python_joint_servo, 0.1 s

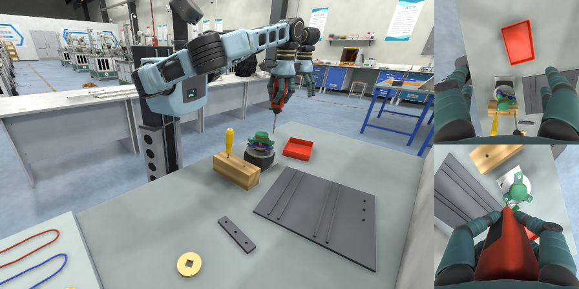R joints 111 12 -88 72 -72 102 112, 494 -19 308, 0 1 -100, -64 77 1, 16, tips 19 -15 130, 19 17 130, -19 19 131, -19 -18 131. L joints 129 32 -121 76 -57 92 15, 536 206 301, 0 0 -100, 94 -34 0, 112, tips 19 66 131, 19 -66 131, -19 -66 131, -19 66 131. Torso joints 668. Base. Camera 612 -778 476, -39 81 -44, 90 44 2
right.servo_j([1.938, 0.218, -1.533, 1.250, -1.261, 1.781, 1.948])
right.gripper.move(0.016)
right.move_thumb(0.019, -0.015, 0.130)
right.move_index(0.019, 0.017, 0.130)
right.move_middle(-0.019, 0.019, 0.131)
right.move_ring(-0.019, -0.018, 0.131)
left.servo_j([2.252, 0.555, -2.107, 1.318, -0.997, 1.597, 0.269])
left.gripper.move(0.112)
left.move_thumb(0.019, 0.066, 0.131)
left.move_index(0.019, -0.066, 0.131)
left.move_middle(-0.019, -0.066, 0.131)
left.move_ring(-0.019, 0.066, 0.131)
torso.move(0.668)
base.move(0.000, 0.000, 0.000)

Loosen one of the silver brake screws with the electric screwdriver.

right.servo_j([1.918, 0.244, -1.542, 1.298, -1.271, 1.757, 1.959])
right.gripper.move(0.001)
right.move_thumb(0.018, 0.012, 0.114)
right.move_index(0.019, -0.024, 0.101)
right.move_middle(-0.019, -0.025, 0.100)
right.move_ring(-0.019, 0.025, 0.101)
left.servo_j([2.252, 0.556, -2.107, 1.319, -0.997, 1.596, 0.270])
